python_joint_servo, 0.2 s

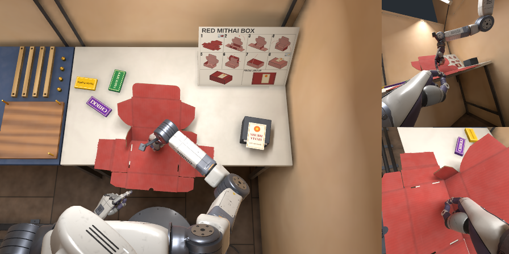R joints 30 22 -54 92 43 -82 15, 428 -65 856, -47 -16 -87, 68 56 -47, 0, tips 33 78 95, 29 110 121, 5 40 64, -10 37 58, -22 38 54. L joints -31 7 -2 71 130 -63 -125, 228 92 753, 35 -73 -59, -65 27 -71, 0, tips 32 -78 95, 28 -110 121, 6 -40 64, -10 -38 59, -22 -38 55. Torso joints 846. Base. Camera 131 -194 2188, 29 0 -96, 0 -100 0
right.servo_j([0.516, 0.389, -0.939, 1.598, 0.746, -1.435, 0.255])
right.gripper.move(0.000)
right.move_thumb(0.033, 0.078, 0.095)
right.move_index(0.029, 0.110, 0.121)
right.move_middle(0.005, 0.040, 0.064)
right.move_ring(-0.010, 0.037, 0.058)
right.move_little(-0.022, 0.038, 0.054)
left.servo_j([-0.544, 0.123, -0.034, 1.241, 2.275, -1.096, -2.177])
left.gripper.move(0.000)
left.move_thumb(0.032, -0.078, 0.095)
left.move_index(0.028, -0.110, 0.121)
left.move_middle(0.006, -0.040, 0.064)
left.move_ring(-0.010, -0.038, 0.059)
left.move_little(-0.022, -0.038, 0.055)
torso.move(0.846)
base.move(0.000, 0.000, 0.000)

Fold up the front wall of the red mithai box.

right.move_little(-0.022, 0.037, 0.054)
left.servo_j([-0.551, 0.122, -0.035, 1.252, 2.273, -1.092, -2.174])
left.move_ring(-0.010, -0.038, 0.058)
left.move_little(-0.022, -0.037, 0.055)
